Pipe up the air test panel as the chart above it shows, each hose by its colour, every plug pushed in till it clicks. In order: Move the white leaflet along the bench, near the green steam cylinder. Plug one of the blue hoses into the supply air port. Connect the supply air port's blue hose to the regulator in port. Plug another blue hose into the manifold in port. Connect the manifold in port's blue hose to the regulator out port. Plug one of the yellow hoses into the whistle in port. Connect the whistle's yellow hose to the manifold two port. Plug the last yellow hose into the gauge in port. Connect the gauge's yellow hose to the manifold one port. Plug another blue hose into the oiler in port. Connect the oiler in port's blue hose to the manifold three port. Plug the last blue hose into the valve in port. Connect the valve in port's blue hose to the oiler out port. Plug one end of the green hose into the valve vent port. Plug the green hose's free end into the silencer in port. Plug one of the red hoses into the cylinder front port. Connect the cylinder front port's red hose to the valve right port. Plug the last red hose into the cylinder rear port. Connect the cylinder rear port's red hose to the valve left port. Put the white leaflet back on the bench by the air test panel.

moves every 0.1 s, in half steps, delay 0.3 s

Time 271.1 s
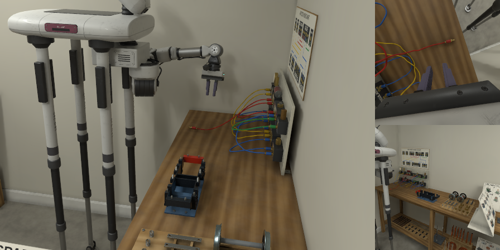C522 R534641694492598481410500543025e453597724

R487526482501554502500e512490499
R489526481500554503500e520504501
R490528483494552509500e528490498
R488526486492550516500e534482496
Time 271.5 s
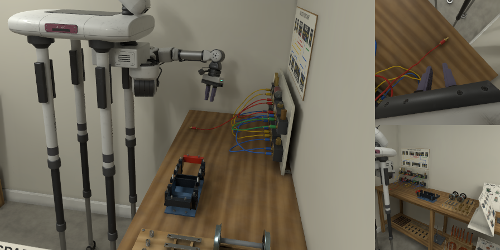C522 R532646690485598486434500575025e456596723

R487524485494550519500e543482494
R487524485495550521500e549474490
R486522488496550522500e555480488
R488522489498548526500e557498491
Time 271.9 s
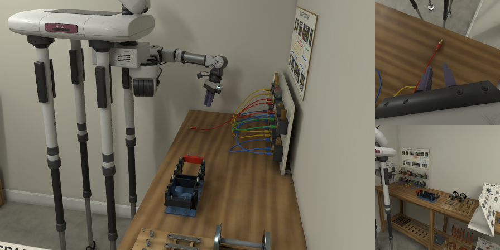C522 R530652686472596490468500595025e463593723

R488522489501548526500e562496488
R489524491503546525500e564476479
R491530494504538519500e553484482
R495538496504526512500e539506490
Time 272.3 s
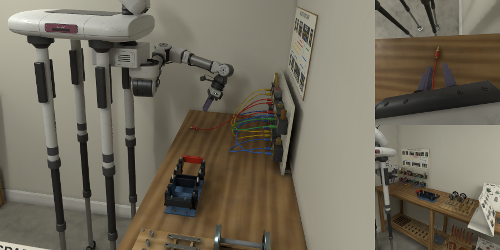C522 R527657684454589502505500600025e476591720

R496538498502512506500
R499532498500504503500
R500520500
hold
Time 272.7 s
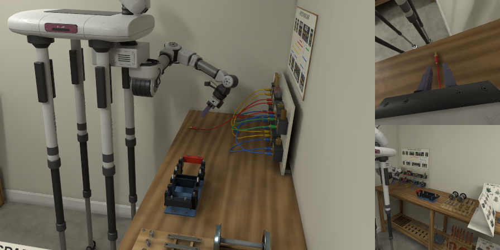C522 R525665682446582517529500596025e485591717

R500502500
hold
hold
hold
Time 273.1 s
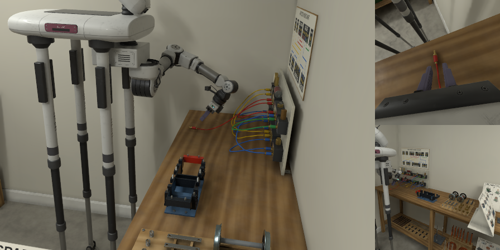C522 R525668682445582517530500596025e485592718

R484516502500502500500
R466532504
R456544507502504499500
R456548507502504499500
R466542504
R482534503
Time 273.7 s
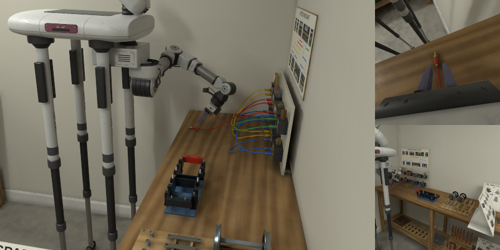C522 R520673683445582517531500595025e482594719

R494524502
R498516501
hold
hold
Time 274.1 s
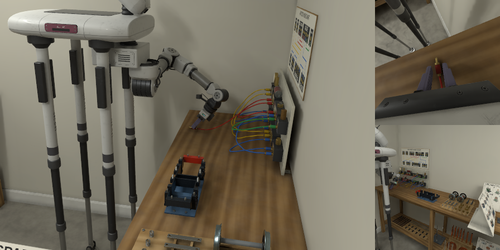C522 R514681684446582519532500595025e479598721

R500504500500500500475
hold
hold
hold
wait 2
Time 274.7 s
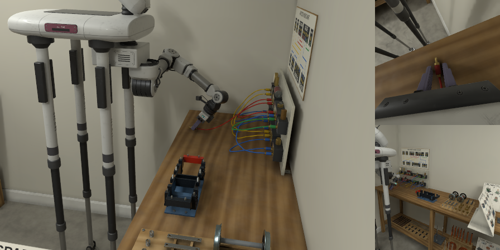C522 R514682684446582519532500595025e479598721

hold
hold
hold
hold
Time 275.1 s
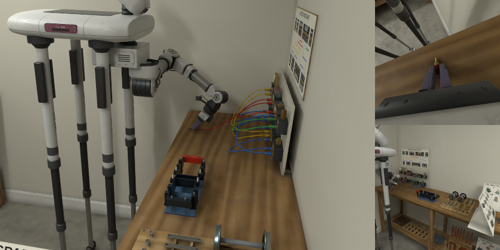C522 R514682684446582518532500595012e479598721

R500490503
R501472502
R503454498499496496500
R507446493497486492500
R515452487495472486500
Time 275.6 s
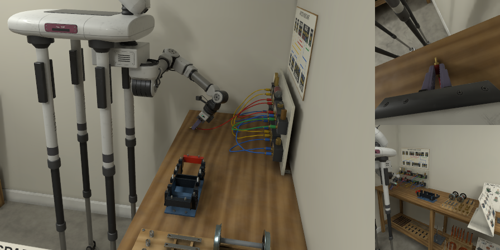C522 R514681684446582519532500595012e479597721

R523462484495462479500
R526468482497456475500
R528468480499454474500
R529466482500452476500
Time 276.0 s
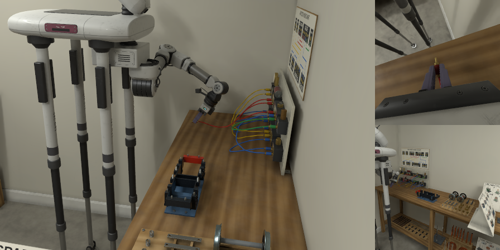C522 R517670682451587510518499598012e472591721

R531466481503452476500
R532468483504452475500
R532468483505452477500
R532466483506450484500
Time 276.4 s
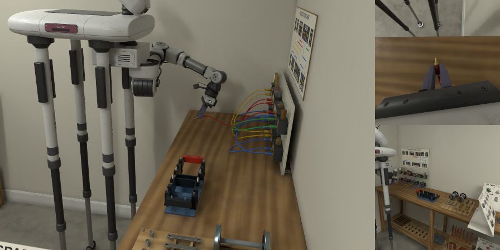C522 R523663678467594495483499599012e464588721

R532464483505450489500e499486496
R533464481503448493500e507500500
R532464480502446496500e510492498
R534466479502446499500e519492496
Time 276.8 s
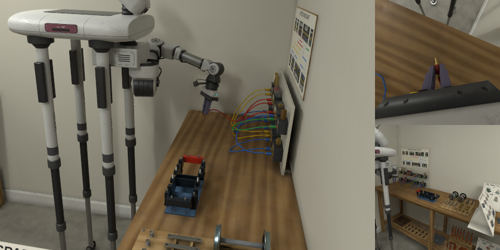C522 R530656674484598491448499586012e461584720

R534466479502446499500e522504499
R537468479500446500500e520498498
R537468479499446498500e522498497
R535470477500446500500e526504499
